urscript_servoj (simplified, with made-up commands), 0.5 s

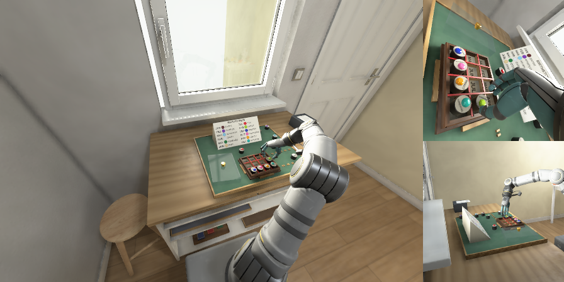R joints 64 33 18 74 29 78 -102, 424 -286 69, 2 1 -100, 70 72 3, 34, tips 13 16 104, 18 63 106, 3 63 105. Torso joints 385. Base. Camera 22 134 569, 75 -22 -63, -28 -96 0
servoj([1.1141, 0.5831, 0.3165, 1.2935, 0.5111, 1.3653, -1.7719])
rq_move(147)
set_thumb([0.013, 0.016, 0.104])
set_index([0.018, 0.063, 0.106])
set_middle([0.003, 0.063, 0.105])
set_torso([0.385])
set_base([0.000, 0.000, 0.0000])

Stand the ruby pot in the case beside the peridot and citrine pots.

servoj([0.8905, 0.6270, 0.3543, 1.2305, 0.4879, 1.2309, -1.5602])
rq_move(140)
set_thumb([0.013, 0.015, 0.104])
set_index([0.018, 0.064, 0.106])
set_middle([0.003, 0.064, 0.105])
set_base([0.000, 0.000, 0.0003])
